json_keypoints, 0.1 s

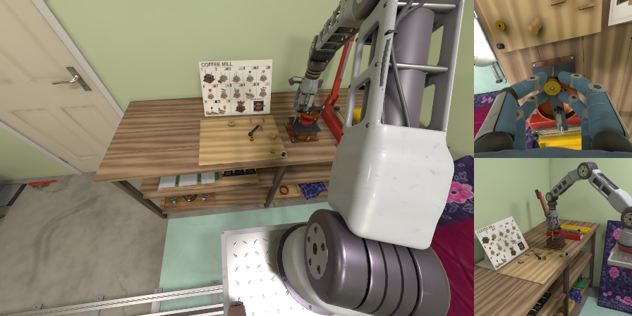R 823 -196 185, -1 0 -100, 99 -16 -1, 16, tips 18 -16 147, 18 16 146, -18 16 146, -18 -16 146. Base. Head -6 54. Camera 195 183 672, 58 -6 -81, -10 -99 0
{"arm": {"points": [823.7, -195.9, 304.8, 804.6, -192.9, 185.0, 840.4, -198.6, 184.7], "thumb": [18.3, -16.0, 146.6], "index": [18.4, 16.3, 146.4], "middle": [-18.4, 16.2, 146.5], "ring": [-18.4, -16.1, 146.4]}, "base": [0.0, 0.0, 0.000], "head": [-0.101, 0.949]}

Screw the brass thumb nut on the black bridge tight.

{"arm": {"points": [823.7, -195.2, 305.1, 807.7, -201.5, 185.3, 837.3, -189.9, 184.9], "thumb": [18.3, -12.5, 146.6], "index": [18.4, 13.3, 146.4], "middle": [-18.4, 13.2, 146.5], "ring": [-18.4, -13.1, 146.4]}, "head": [-0.102, 0.948]}
